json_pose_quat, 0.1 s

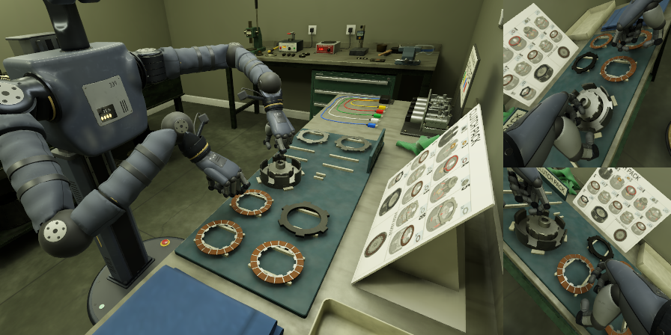R 497 -11 62, -8 8 -99, 98 19 -6, 19, tips 17 23 106, 17 71 107, 7 43 74, -10 41 66, -21 39 59. L 525 224 70, -16 -5 -99, -80 59 10, 22, tips 17 -22 106, 16 -75 107, 6 -44 74, -10 -40 66, -22 -39 60. Base. Camera 856 -522 513, -41 75 -52, 89 45 -6
{"right": {"position": [0.497, -0.011, 0.062], "rotation": [0.054, -0.637, -0.769, -0.005], "gripper": 0.019, "thumb": [0.017, 0.023, 0.106], "index": [0.017, 0.071, 0.107], "middle": [0.007, 0.043, 0.074], "ring": [-0.010, 0.041, 0.066], "little": [-0.021, 0.039, 0.059]}, "left": {"position": [0.525, 0.224, 0.070], "rotation": [0.085, 0.453, -0.887, -0.014], "gripper": 0.022, "thumb": [0.017, -0.022, 0.106], "index": [0.016, -0.075, 0.107], "middle": [0.006, -0.044, 0.074], "ring": [-0.010, -0.040, 0.066], "little": [-0.022, -0.039, 0.060]}, "base": [0.000, 0.000, 0.000]}

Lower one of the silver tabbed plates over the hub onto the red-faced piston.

{"right": {"position": [0.498, 0.008, 0.050], "little": [-0.021, 0.039, 0.060]}, "left": {"position": [0.526, 0.265, 0.077], "rotation": [0.081, 0.461, -0.883, -0.015], "gripper": 0.008, "thumb": [0.018, -0.034, 0.103], "index": [0.018, -0.064, 0.104], "middle": [0.006, -0.044, 0.071], "ring": [-0.010, -0.040, 0.063], "little": [-0.020, -0.039, 0.057]}}
